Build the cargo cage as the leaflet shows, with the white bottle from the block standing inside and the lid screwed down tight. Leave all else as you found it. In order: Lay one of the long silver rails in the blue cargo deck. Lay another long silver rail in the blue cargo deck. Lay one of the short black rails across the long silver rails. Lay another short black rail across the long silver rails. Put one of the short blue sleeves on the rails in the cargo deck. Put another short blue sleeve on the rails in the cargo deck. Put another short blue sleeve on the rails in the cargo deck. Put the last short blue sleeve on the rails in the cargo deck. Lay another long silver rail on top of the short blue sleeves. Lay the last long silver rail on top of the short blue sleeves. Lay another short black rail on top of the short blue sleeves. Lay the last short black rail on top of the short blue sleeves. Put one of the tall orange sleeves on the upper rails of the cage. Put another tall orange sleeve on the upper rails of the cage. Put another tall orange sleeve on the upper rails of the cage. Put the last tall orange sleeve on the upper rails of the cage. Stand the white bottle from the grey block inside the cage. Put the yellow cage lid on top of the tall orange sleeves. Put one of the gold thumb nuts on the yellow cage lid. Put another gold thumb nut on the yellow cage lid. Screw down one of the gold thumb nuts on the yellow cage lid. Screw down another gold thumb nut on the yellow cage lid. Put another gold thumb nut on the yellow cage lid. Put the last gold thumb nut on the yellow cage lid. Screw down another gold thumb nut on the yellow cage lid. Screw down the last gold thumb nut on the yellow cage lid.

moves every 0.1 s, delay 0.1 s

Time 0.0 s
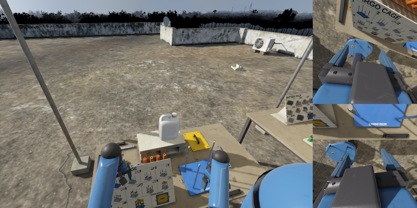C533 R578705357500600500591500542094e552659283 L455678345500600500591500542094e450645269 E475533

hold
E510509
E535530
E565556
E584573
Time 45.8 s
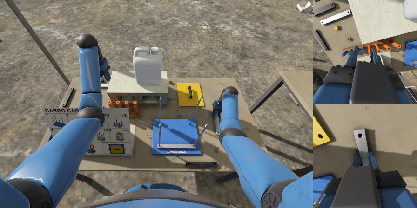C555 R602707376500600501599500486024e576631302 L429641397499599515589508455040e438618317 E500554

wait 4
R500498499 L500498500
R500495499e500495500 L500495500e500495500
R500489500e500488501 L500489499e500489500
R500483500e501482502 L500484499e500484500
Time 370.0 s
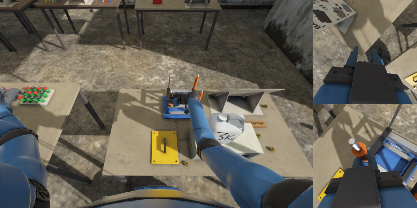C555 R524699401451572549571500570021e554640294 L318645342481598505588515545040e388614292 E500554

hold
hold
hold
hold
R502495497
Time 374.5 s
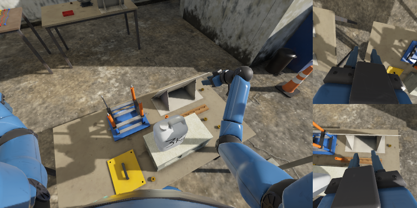C555 R574650400463573557579493561038e572636296 L318645342481598505588515545040e388614292 E500554

hold
hold
hold
hold
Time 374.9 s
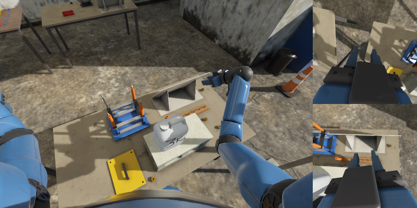C555 R574650400463573557579493561038e572636296 L318645342481598505588515545040e388614291 E500554

hold
hold
R500500500 L500501500
R501506500e500506500 L501505501e500505500
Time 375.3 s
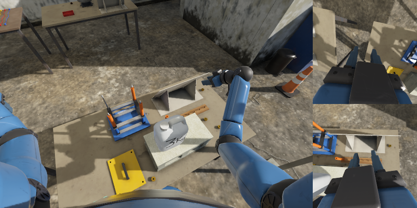C555 R574650400463573557579492561038e573637296 L318645342481598505588515545040e388614292 E500554

R501514500e500514500 L501513501e500514500
R500521500e500520500 L500520500e500520500
R500524500e500522499 L500524499e501522499
R499525500e500521499 L500525499e501522499
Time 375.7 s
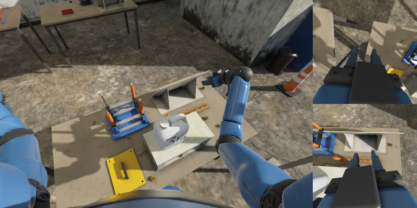C555 R574651400463573557579493561038e572635296 L318645342481598505588515545040e388613292 E500554

R499521500e500520500 L499522500e500520500
R500518499e500520500 L500518500e500519500
R501513499e501519502 L500513500e499518501
R501506500e501511502 Le499511501
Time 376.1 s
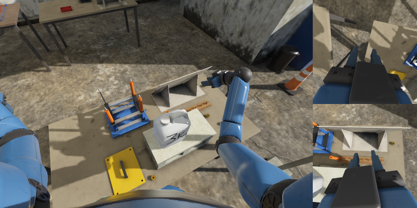C555 R574651400463573557579493561038e572636296 L318646342481598505588515545040e388613292 E500554

hold
hold
hold
hold
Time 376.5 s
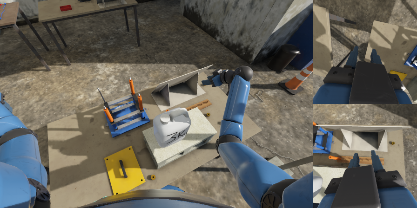C555 R574650400463573557579493561038e572636296 L318645342481598505588515545040e388614292 E500554

L510503504498502499503
L520505509496504497500
L527506512495506496500
L532506513494507496496
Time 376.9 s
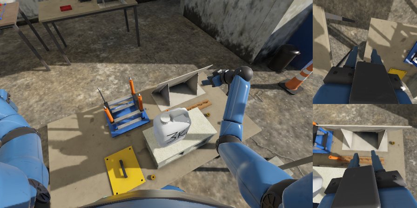C555 R574650400463573557579492561038e572636296 L323646345484599502590514541043e390614294 E500554

L537506516494508496500
L540505518494509496500
L542504523496509497506
L543502529498509499500
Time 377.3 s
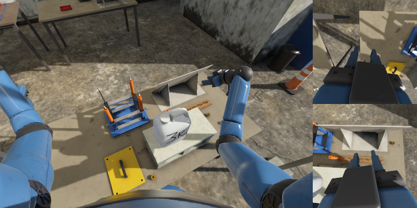C555 R574650400463573557579493561038e572636296 L340649352489599495595512528038e396616299 E500554

L542499532500510501500
L542497532501510502500
L542495531502509502500
L542494531502509502500
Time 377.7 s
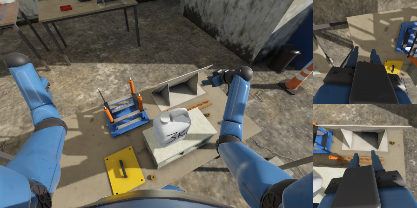C555 R574650400463573557579493561038e572636296 L359648366486599497598514513038e406618304 E500554

L542493530501509501500
L543492530500509501500
L543491529499510502500
L543490528499511503500
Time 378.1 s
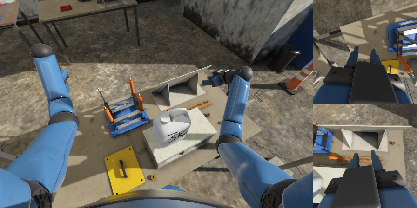C555 R574650400463573557579492561038e572636296 L378645380484599500599516500038e416617311 E500554

L544490526499513503500
L545491524498514502500
L547491521499513502500
L549493517502513501500
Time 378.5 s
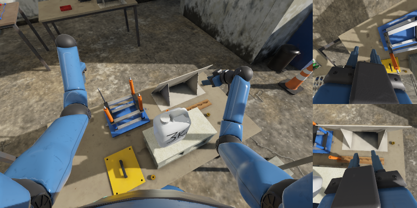C555 R574650400463573557579493561038e572636296 L394641390480598501596520482038e427614318 E500554

L551496513504514500500
L552498509505513499500
L553499504505512498500
L553500500506512497500
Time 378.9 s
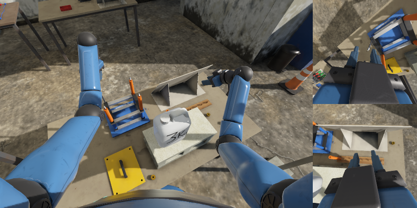C555 R574650400463573557579493561038e572636296 L420639396481597511590522462038e438616318 E500554

L553502496506512496500
L553504493506513496500
L553505491507513495500
L553505490508513494500
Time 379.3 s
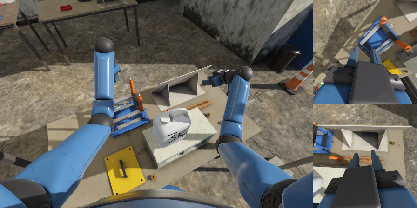C555 R574650400463573557579493561038e572636296 L444641394489597523582522448038e448624313 E500554

L553505491508514494500
L553506491509514493500
L553508488509514492500
L552510486508515492500
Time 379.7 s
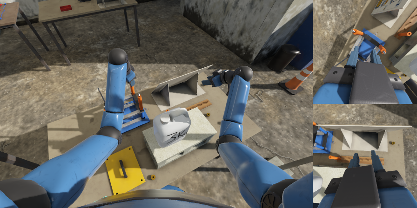C555 R574650400463573557579493561038e572636296 L467643390504593537572522434038e455632304 E500554

L551513485507515491500
L549517484506515491500
L547522484504515491500
L545527485502514490500
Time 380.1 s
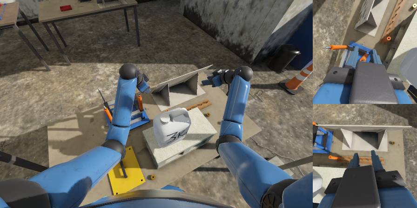C555 R574650400463573557579493561038e572636296 L490650383525587542558521422038e459640293 E500554

L540534488501513490500
L535539490500511490500
L529544492499509490500
L523547494498506491500
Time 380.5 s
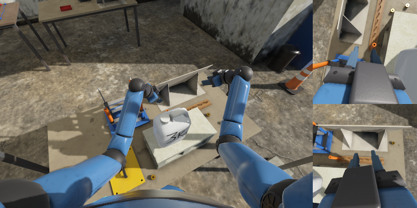C555 R574650400463573557579493561038e572636296 L507665378545582537546515412038e459644285 E500554

L516548495498504492500
L511547495497502493500
L506543496497501495500
L502538496498500496500
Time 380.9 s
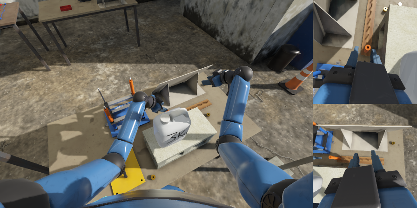C555 R574650400463573557579493561038e572636296 L514686376555577531542506409038e458646281 E500554

L500533496498499497500
L499527496498498498500
L499521496499498498500
L499516497499499499500
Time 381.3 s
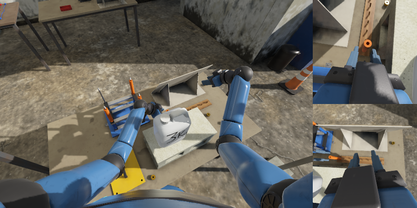C555 R574650400463573557579493561038e572636296 L514699374558576529543502410038e458646281 E500554

L499510498499499499500
L500505499
hold
hold
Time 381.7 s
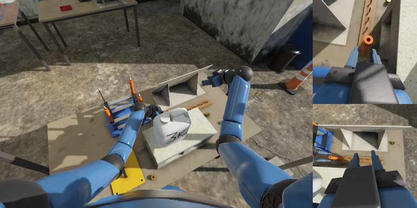C555 R574650400463573557579493561038e572636296 L514704373559575529544500410038e458646280 E500554

hold
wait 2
L503505501
L507511503
L511516505
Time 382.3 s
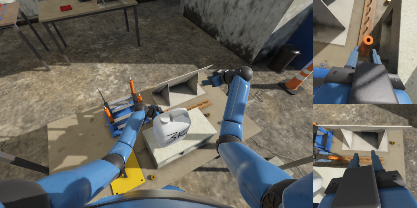C555 R574650400463573557579493561038e572636296 L515705374559575529544500410038e458646281 E500554

L513517506
L511516505
L509513504
L506509503
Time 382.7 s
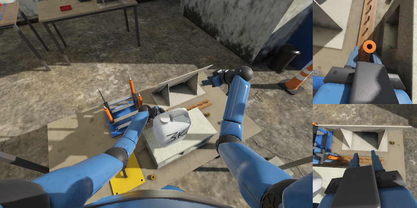C555 R574650400463573557579493561038e572636296 L520713376559575529544500410038e461643286 E500554

L503506502
hold
L501500500
hold
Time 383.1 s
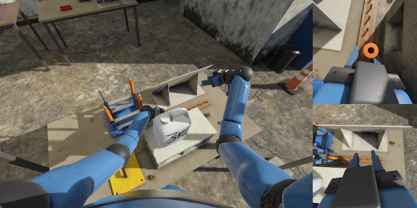C555 R574650400463573557579493561038e572636296 L522715377559575529544500410038e463641289 E500554

L500500499500500500462
hold
hold
hold
hold
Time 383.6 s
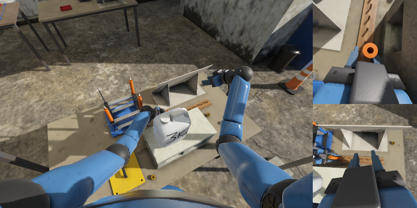C555 R574650400463573557579493561038e572636296 L522715377559575529544500410031e463641289 E500554

hold
hold
hold
L500490500
L500479500
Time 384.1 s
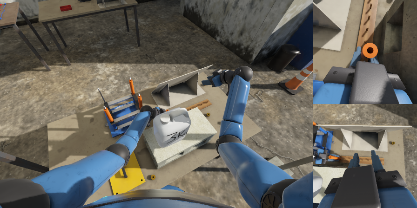C555 R574650400463573557579493561038e572636296 L522714377559575529544500410025e463641289 E500554

L501470501
L501466501
L499461504499499498500
L496457508498497497500
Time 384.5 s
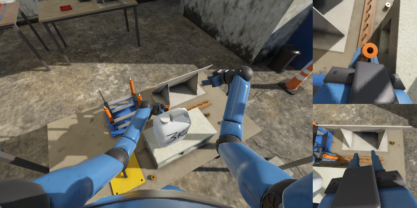C555 R574650400463573557579493561038e572636296 L522701377559575529545500410025e462643286 E500554

L493454513497495496500
L490453517496493495500
L488452517494494494500
L485452514493495493500
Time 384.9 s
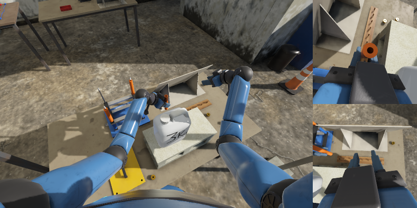C555 R574650400463573557579493561038e572636296 L518681383561573531552492415025e460643287 E500554

L481453511492499492500
L476457508491503493500
L469462508491505495500
L462469508493506497500
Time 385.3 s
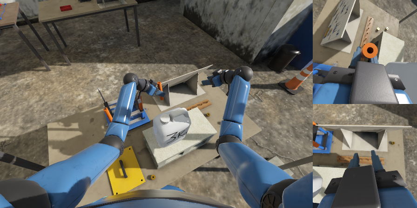C555 R574650400463573557579493561038e572636296 L509661388569569522550476417025e457638296 E500554

L455478509497503501500
L451485511499499505500
L450489511501496508500
L448491510502494510500
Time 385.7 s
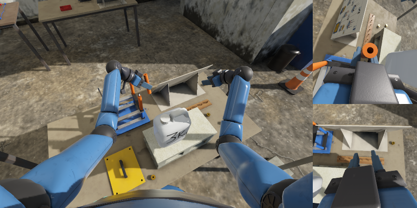C555 R574650400463573557579493561038e572636296 L489652392567572517550474417025e449632304 E500554

L448491507502495510500
L448490504501498510500
L448489500499502509500
L449487497498505507500
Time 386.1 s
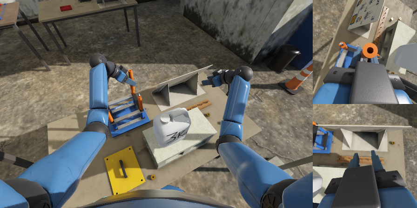C555 R574650400463573557579493561038e572636296 L468649395556580523557483420025e442630307 E500554

L451486493499508503500
L452485491500511500500
L453485493503511498500
L456487496505509496500
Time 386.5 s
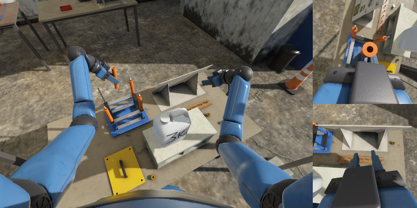C555 R574650400463573557579493561038e572636296 L444642392554583515546485412024e432624311 E500554

L460491497507505496500
L464495496507502497500
L470499496507499498500
L474500498507497498500
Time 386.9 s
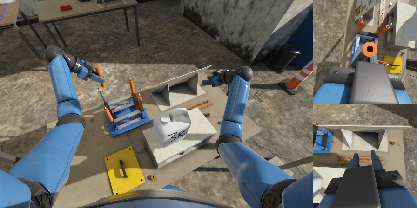C555 R574650400463573557579493561038e572636296 L427639390559578519539492408024e421621311 E500554

L480501500506497499500
L485500501504497500500
L491500501503498500500
L495500501502499500500
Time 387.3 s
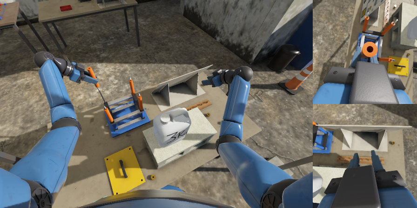C555 R574650400463573557579493561038e572636296 L418639391559576528543499410024e417622307 E500554

hold
hold
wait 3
L500502499
L501505498501499500500
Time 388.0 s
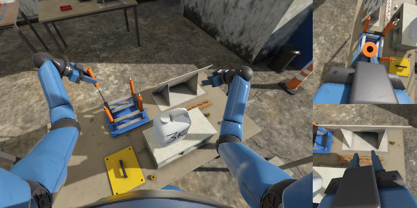C555 R574650400463573557579493561038e572636296 L418639391559575529544500410024e416622307 E500554

L501505498
hold
L500500500
L500501500
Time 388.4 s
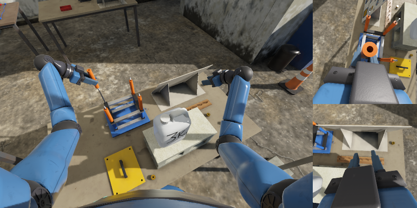C555 R574650400463573557579493561038e572636296 L418641390559575530545501410024e417624305 E500554

L500502500
L500503500
L500504500
L500504499
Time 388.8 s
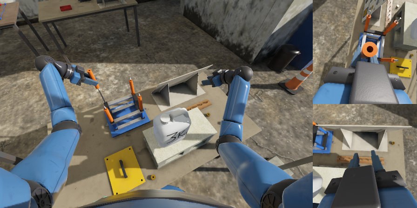C555 R574650400463573557579493561038e572636296 L418642390559575530545501410024e417624305 E500554

L500504499
L500504500
hold
hold
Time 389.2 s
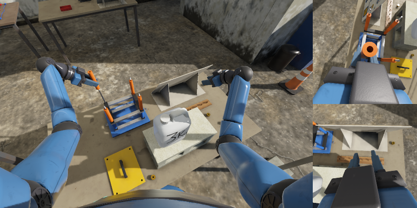C555 R574650400463573557579493561038e572636296 L418644390559575530545500410024e417625305 E500554

hold
L500505499
L500511499
L500518499
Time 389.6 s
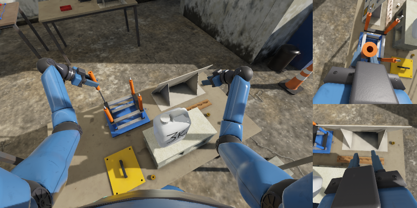C555 R574650400463573557579493561038e572636296 L418646390559575530544501410024e417625305 E500554

L500523500
L500530500
L500535500
L500538499
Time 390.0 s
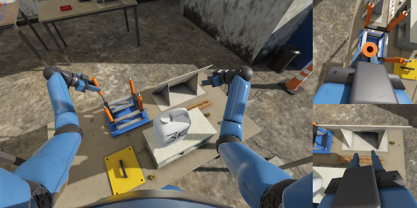C555 R574650400463573557579493561038e572636296 L418658390559575530544500410024e418627303 E500554

L499537499
L499534499
L500530500
L500524500
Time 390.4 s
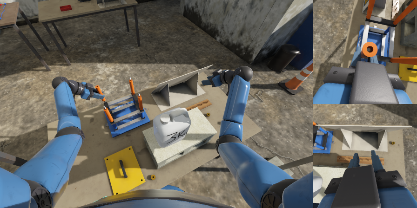C555 R574650400463573557579493561038e572636296 L418674390559575530544500410024e419629301 E500554

L500518499
L500512499
L500507500
hold
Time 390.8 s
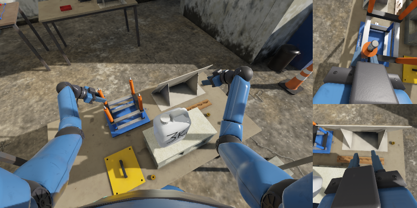C555 R574650400463573557579493561038e572636296 L418681390559575530545500410024e419629301 E500554

hold
L500500499500500500514
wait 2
L500500500
hold
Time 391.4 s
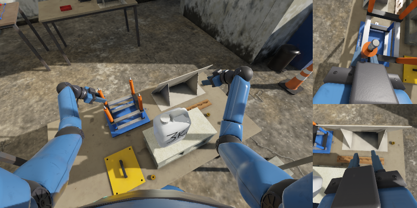C555 R574650400463573557579493561038e572636296 L418681390559575530544501410025e419628302 E500554

hold
L499498499
L495491497
L489483495
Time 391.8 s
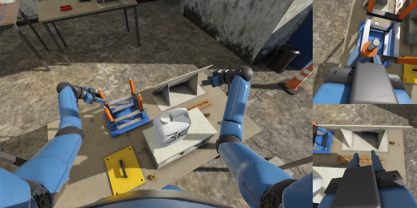C555 R574650400463573557579493561038e572636296 L418681390559575530544501410038e419628302 E500554

L485474493
L482469493499500502500
L473471493497498507500
L465475495496497512490
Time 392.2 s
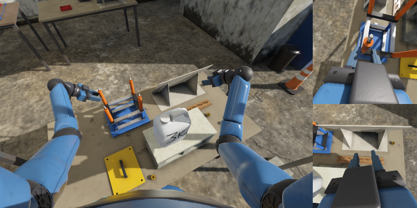C555 R574650400463573557579493561038e572636296 L411671388558576530545501411038e416628300 E500554

L461481496496496514500
L461486496495494515500
L464488496496492515500
L468487497497491516500
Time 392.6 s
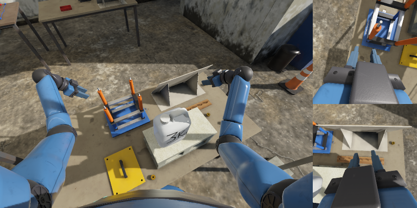C555 R574650400463573557579493561038e572636296 L395662385540588528550504414038e413625302 E500554

L475487498497490515500
L483486501498488513500
L492482506500487511500
L500478509501486510500
